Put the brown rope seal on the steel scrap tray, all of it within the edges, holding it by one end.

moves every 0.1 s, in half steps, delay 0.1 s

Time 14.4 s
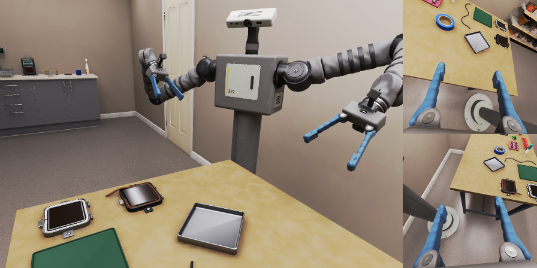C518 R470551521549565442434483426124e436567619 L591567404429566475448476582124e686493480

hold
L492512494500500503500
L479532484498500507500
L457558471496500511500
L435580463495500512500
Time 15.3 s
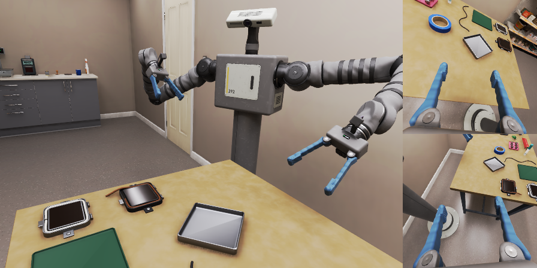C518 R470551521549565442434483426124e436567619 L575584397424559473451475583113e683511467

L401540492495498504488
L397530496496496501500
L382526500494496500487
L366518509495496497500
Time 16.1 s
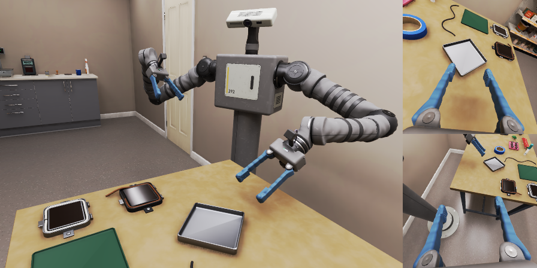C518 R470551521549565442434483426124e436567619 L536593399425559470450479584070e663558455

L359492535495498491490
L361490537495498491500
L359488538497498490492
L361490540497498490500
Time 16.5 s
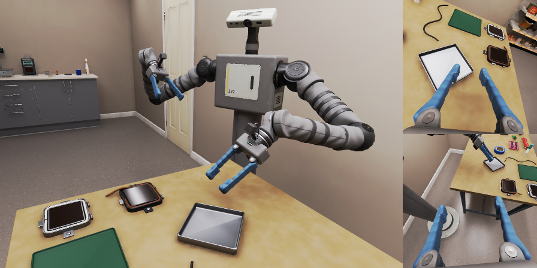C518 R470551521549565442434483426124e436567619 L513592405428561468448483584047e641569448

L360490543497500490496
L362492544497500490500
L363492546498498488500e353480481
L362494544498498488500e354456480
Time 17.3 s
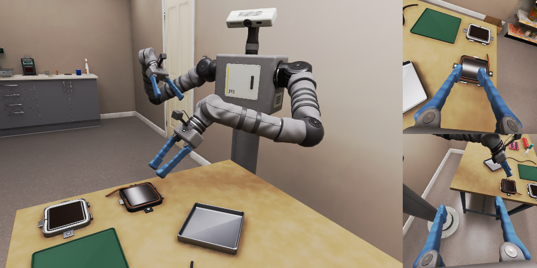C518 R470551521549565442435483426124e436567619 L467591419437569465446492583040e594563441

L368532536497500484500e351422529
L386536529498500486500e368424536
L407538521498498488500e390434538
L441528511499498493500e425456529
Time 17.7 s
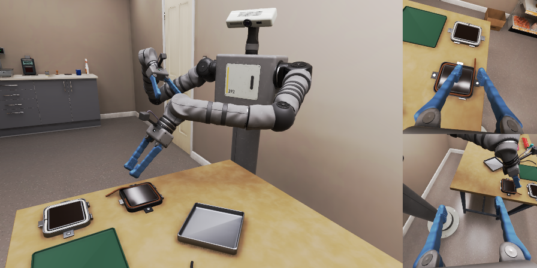C518 R470551521549565442434483426124e436567619 L447596425443574464445498584040e570551445

L467518504
hold
L497502500
hold
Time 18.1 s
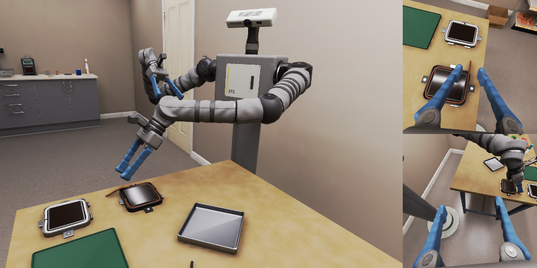C518 R470551521549565442434483426124e436567619 L441599426445575464444500583040e560546449

hold
L488516492500500500480e485496510
L473534484e468498522
L459550477
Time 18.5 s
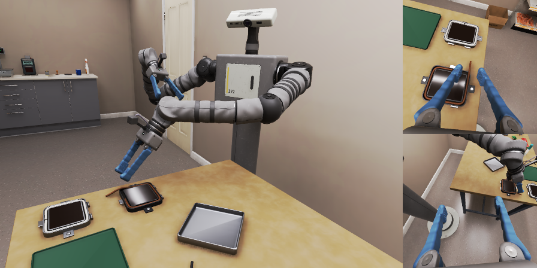C518 R470551521549565442434483426124e436567619 L440600425445575464444500583040e560546449

L455556472499502498500
L461552476
L470546481
L480536488
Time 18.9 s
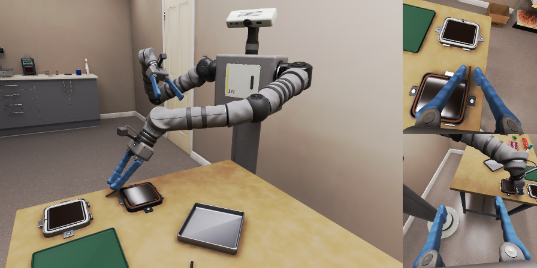C518 R470551521549565442434483426124e436567619 L433609421446576464445500584020e552547456

L488530492
L492518496
hold
hold
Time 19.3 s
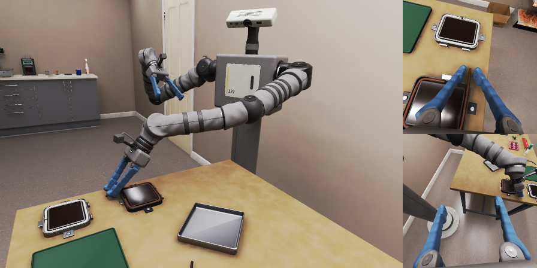C518 R470551521549565442434483426124e436567619 L431613420446576464445500584020e547550461

L499502498500500500480
hold
hold
hold
hold
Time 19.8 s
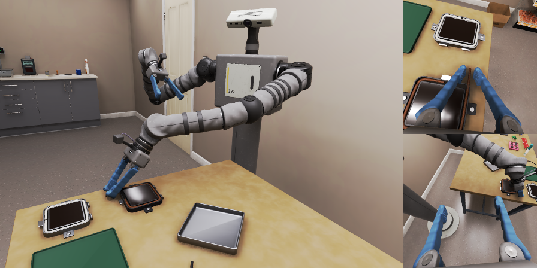C518 R470551521549565442434483426124e436567619 L431613420446576464445500584014e547550461

hold
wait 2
L500490500
L502480499
L505458496
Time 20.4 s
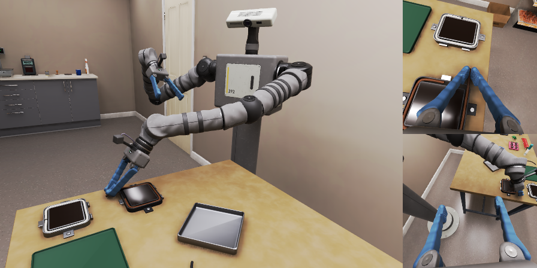C518 R470551521549565442434483426124e436567619 L431613420446576464445500584003e547550461

L510436494
L518410487
L525390484502500499500
L535376476
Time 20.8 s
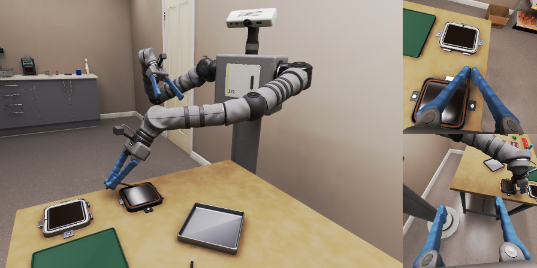C518 R470551521549565442434483426124e436567619 L432604419446576464445501583003e550545457

L544368471503498497500
L548366467
L551364464505498496500
L547364468505498496500
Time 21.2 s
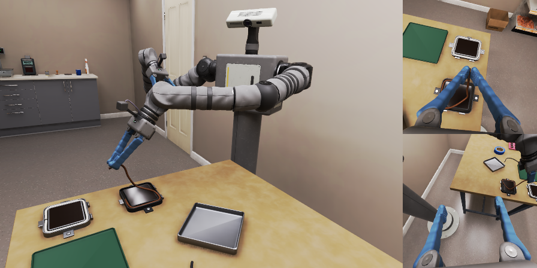C518 R470551521549565442434483426124e436567619 L438584414446576464444500583003e556534449

L542364472505498496500
L533364480
L525364484503498495500
L518364490
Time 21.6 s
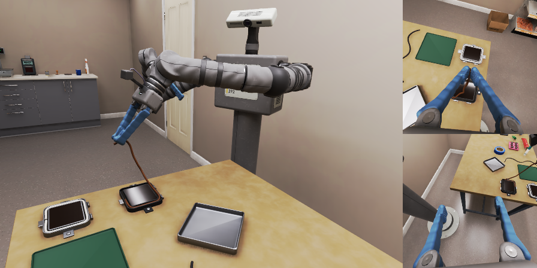C518 R470551521549565442434483426124e436567619 L445562409448578465443500582003e562521445

L512364495
L515366496503498497500
L523368491
L534380484
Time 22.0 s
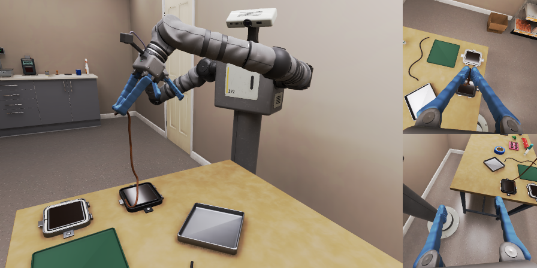C518 R470551521549565442434483426124e436567619 L448540408450579465443500582003e561507447

L547396478
L562420471
L575442465
L588466459
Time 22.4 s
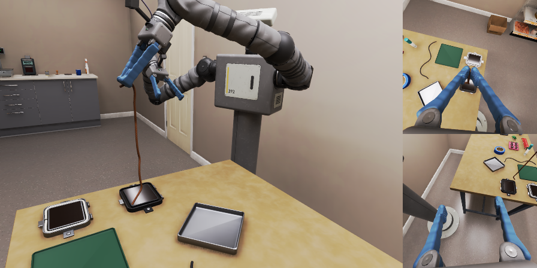C518 R470551521549565442434483426124e436567619 L455522405450580466442499582003e564497448

L599484453
L611494448
L617498446e604514456
L621500445e604518462
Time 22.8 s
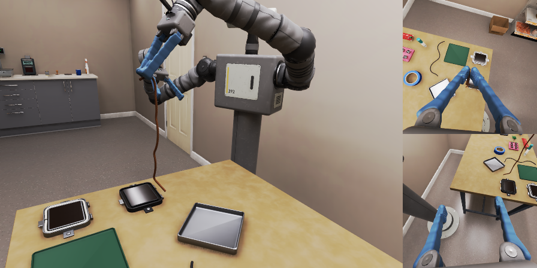C518 R470551521549565442434483426124e436567619 L470518398450579465442500582003e578496441

L621502445
L612502447
L603502452
L590502458
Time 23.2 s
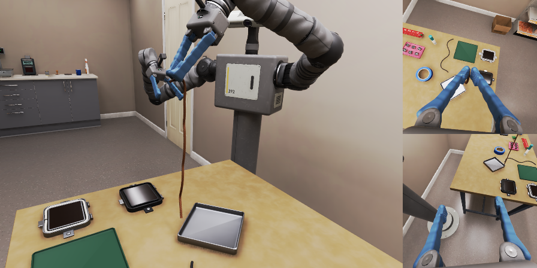C518 R470551521549564441434483426124e436567619 L489518389450579465442499582003e595499435

L578502465
L565500471
L552500477
L537500482
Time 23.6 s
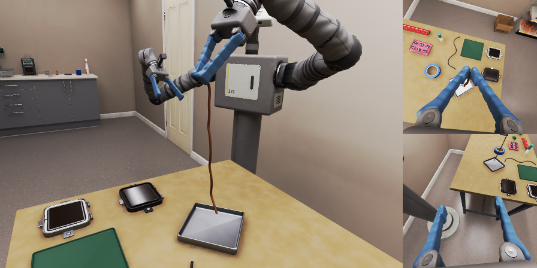C518 R470551521549565442434483426124e436567619 L503518382450580466442499582003e606500434

L524500488
L513500494
hold
hold
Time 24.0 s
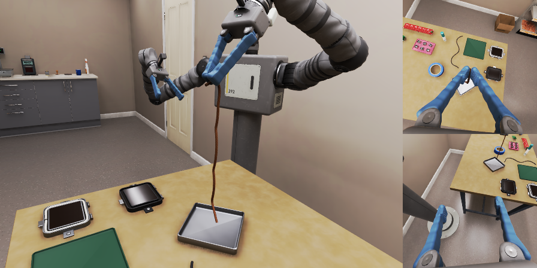C518 R470551521549565442434483426124e436567619 L507518380450580466442499582003e609501433

hold
hold
hold
hold
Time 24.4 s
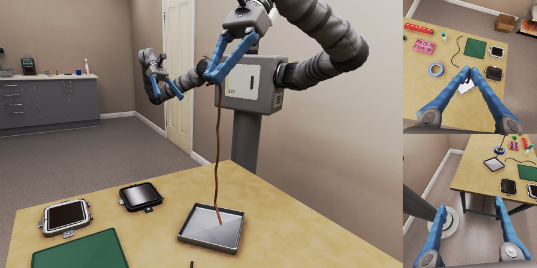C518 R470551521549565442434483426124e436567619 L508518380450580466442499582003e610501433

hold
hold
hold
hold
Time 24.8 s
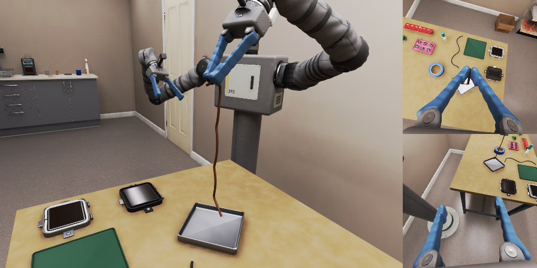C518 R470551521549565442434483426124e436567619 L508518380450580466442499582003e610501433

hold
hold
hold
hold
